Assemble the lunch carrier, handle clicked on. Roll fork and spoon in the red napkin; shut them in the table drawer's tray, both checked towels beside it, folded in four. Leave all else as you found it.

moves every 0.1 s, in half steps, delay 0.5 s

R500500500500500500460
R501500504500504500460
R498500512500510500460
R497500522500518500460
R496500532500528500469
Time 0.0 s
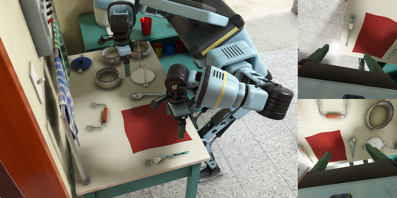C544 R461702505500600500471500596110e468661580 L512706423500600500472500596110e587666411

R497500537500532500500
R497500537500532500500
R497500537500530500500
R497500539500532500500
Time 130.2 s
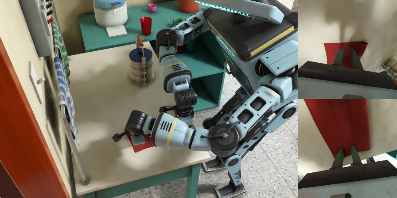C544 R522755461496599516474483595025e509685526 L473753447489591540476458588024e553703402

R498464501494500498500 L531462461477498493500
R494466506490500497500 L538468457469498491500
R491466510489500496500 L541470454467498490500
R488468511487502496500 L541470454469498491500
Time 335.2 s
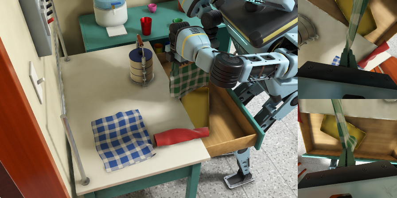C544 R552716531492599494444500583002e518636596 L517716507492599494556500417003e555658441

B492482432
B492481429
B492481428
B492481431
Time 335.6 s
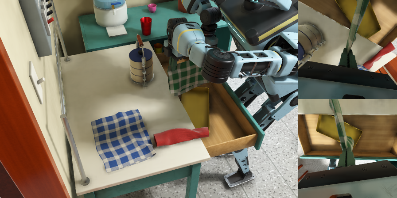C544 R551716540491599495451500587002e523636605 L515716520491600495548500412003e549658448

B492483436
B493485445
B495488457
B497492470
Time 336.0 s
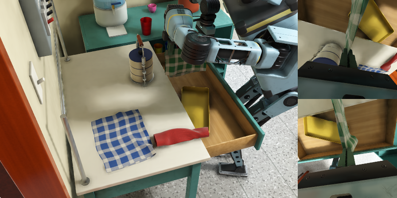C544 R553716562490599497468500595002e539636633 L514716548491599497532500405003e533658474

B499496485
hold
hold
hold
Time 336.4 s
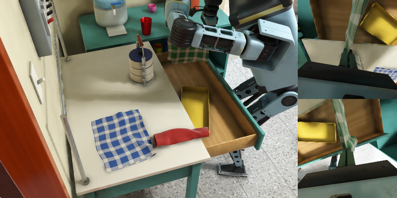C544 R561716586490599498488500599002e559636657 L519716581490599498511500401003e523658502

hold
hold
hold
hold
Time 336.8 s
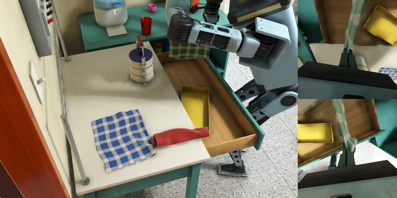C544 R563716590490599499492500600002e566636663 L521716587490599499507500400003e521658510

hold
hold
hold
hold
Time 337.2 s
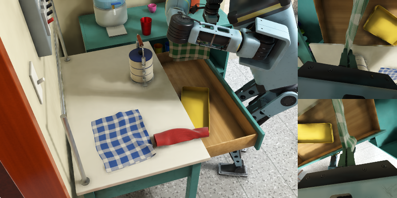C544 R563716590490599499492500600002e566636663 L521716587490599499507500400003e521658510

hold
hold
hold
hold
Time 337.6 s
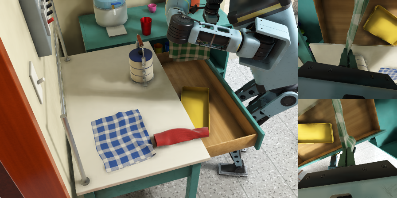C544 R563716590490599499492500600002e566636663 L521716587490599499507500400003e521658510

hold
hold
hold
hold
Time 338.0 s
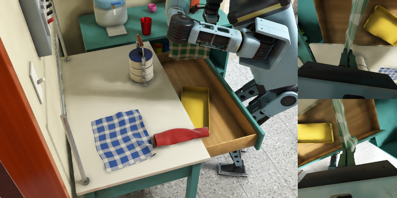C544 R563716590490599499492500600002e566636663 L521716587490599499507500400003e521658510

hold
hold
hold
hold
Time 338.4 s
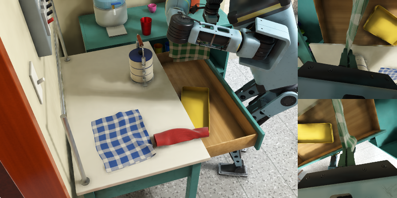C544 R563716590490599499492500600002e566636663 L521716587490599499507500400003e521658510

hold
hold
hold
hold
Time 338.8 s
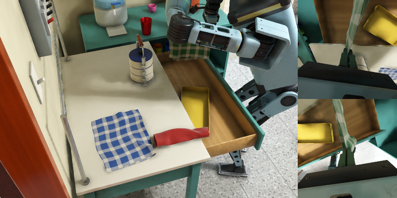C544 R563716590490599499492500600002e566636663 L521716587490599499507500400003e521658510

hold
hold
hold
hold
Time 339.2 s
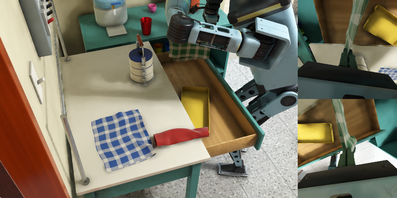C544 R563716590490599499492500600002e566636663 L521716587490599499507500400003e521658510

hold
R496506511500498500500 L496506507500498500500
R490514524500496500500 L491514516499496502500
R484522537499494502500 L486522525499492502500
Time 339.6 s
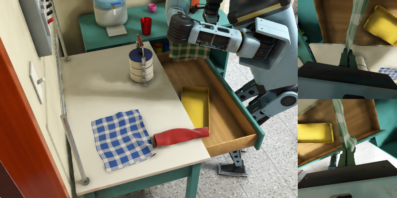C544 R563716590490599499492500600002e566636663 L521716587490599499507500400003e521658510

R482528545499490502500 L484528531499490502500
R483532547499490502500 L484532533501490502500
R482534547502490501500 L486534533501490502500
R482536545502490501500e516524536 L486536531500490500500
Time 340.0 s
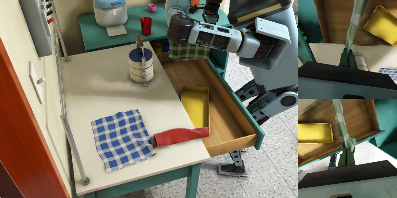C544 R562717591490599499491500600002e566636664 L520717587490599499509500400003e521658511

R483536543499492502500 L485538529500492500500
R486538540499492502500 L485538527501492502500
R487540536501492502500 L488540526501492502500
R485540535501494502500 L489540524501494502500
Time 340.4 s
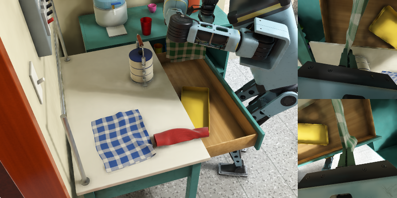C544 R558723601489599498485501599002e569642673 L517723594488599498516500401003e521662517

R485540535501494502500 L489540524501494502500e506518529
R486542533501494502500 L489540524501494502500
R487542529501494502500e507524512 L489542522501494502500
R489544522504496501500e497520503 L490546518503496503500
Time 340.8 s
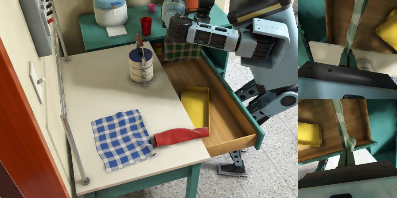C544 R555732610488599497478500597002e573649682 L514732601488599497522500403003e522667524

R493544517504498501500e492522498 L493546510505498504500
R498546506506500502500 L499548504506500502500
R499546496507500504500 L499544498508500502500
R504546489509500505500 L502548488510500503500
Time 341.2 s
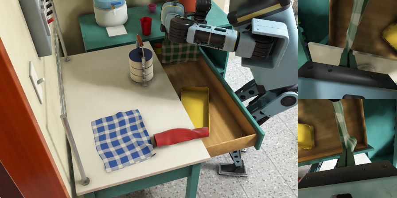C544 R552741617487599497473499596002e575655687 L511741606487599497527501404003e523672530

R505542483511502504500 L503544482513502504500
R508534473513502504500 L508536473513502504500
R511528466513502504500 L511528466513502504500e489506448
R512522462511502504500 L512522462511502504500
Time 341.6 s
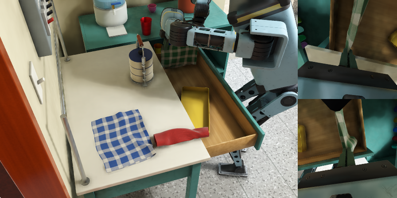C544 R551749620486599500472496596002e574660687 L510749608485599500528504404003e524678532

R514518460511502504500 L510518459510502503500
R515518459510502503500 L512520460510500503500
R512520460510502503500 L512522460510500503500
R512524462510502503500 L512524462510502503500
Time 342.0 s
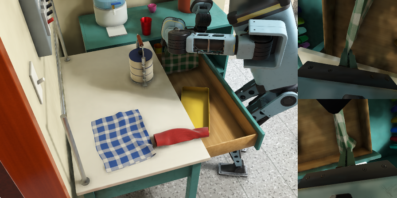C544 R552759615483598510473486595002e565667679 L512759603482598510527514405003e522683525

R513528464510500503500 L511526464510502503500
R513530464508500502500 L511530464510502503500
R511530466508502502500 L511530466508502502500
R511528466508502502500 L511530466508500502500
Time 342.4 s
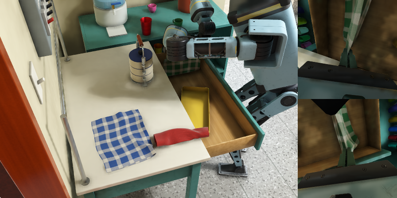C544 R555764607480596518475477594002e555672664 L514764595480596518525523406003e520684513

R513526464506500502500 L509528463506500502500
R514526462506500502500 L512526462506500502500
R512524460506500502500 L512524462505502504500
R513522458 L511522457503502503500
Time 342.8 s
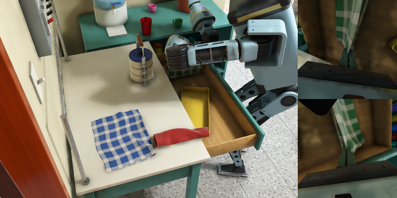C544 R557770599478594525476470593002e550679651 L517770586479594525524530407003e520688503

R515520459502500501500 L510520459504500501500
R512514468502502501500 L510516467e509506469
R509510478 L508512475502500501500e506500479
R505504489 L504504489
